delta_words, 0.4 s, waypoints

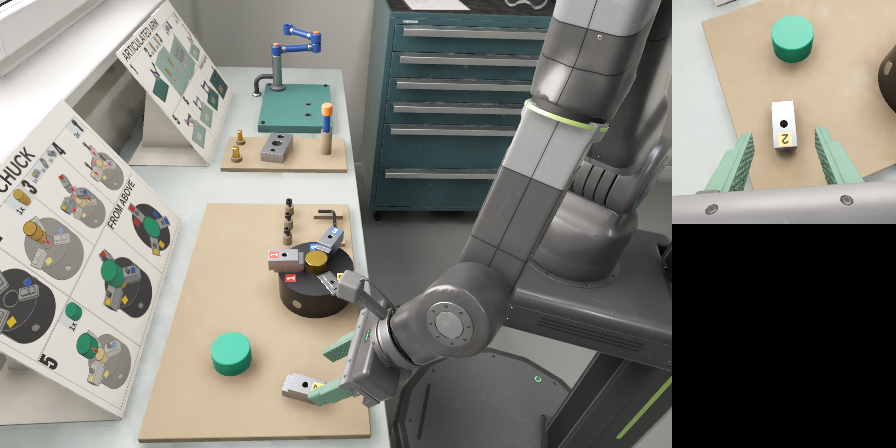R 9 529 336, -59 79 16, 27 0 96, 55. Base. Camera 602, 2 64 77, 100 -4 0

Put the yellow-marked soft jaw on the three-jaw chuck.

R left 30 down 39 away 8 close 16 B500500500
